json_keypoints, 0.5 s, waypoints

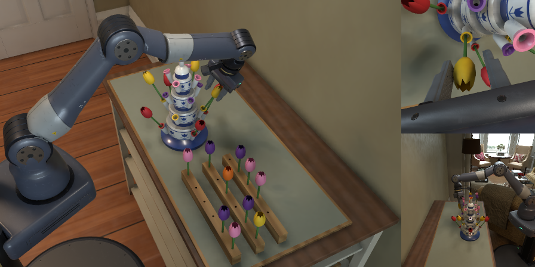R 593 -192 240, -2 38 -92, 4 92 38, 42. Base. Camera -223 -837 1075, 54 47 -70, 65 -76 0
{"arm": {"points": [596.0, -238.1, 350.5, 592.0, -220.9, 227.7, 594.6, -163.3, 251.6]}, "base": [0.0, 0.0, 0.000]}

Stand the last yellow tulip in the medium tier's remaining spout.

{"arm": {"points": [590.6, -262.7, 388.6, 586.7, -247.3, 265.1, 589.3, -186.0, 290.5]}, "base": [0.1, 0.2, 0.000]}
